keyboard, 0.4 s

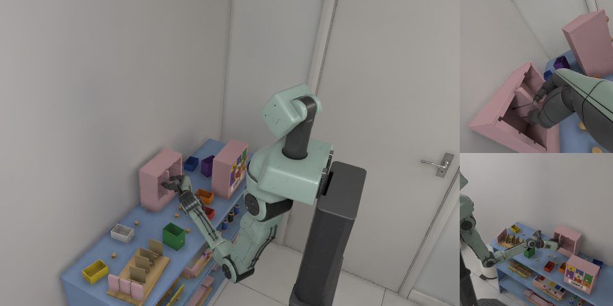R -196 1230 1501, -81 33 49, 53 5 85, 11, tips 20 36 149, 22 78 150, 8 54 83, -13 49 76. Base. Camera 1375, 4 57 82, 100 -8 0

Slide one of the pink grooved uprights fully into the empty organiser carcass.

> d1 x2 thumb 0 1 0 middle 0 -1 4 ring 0 0 2
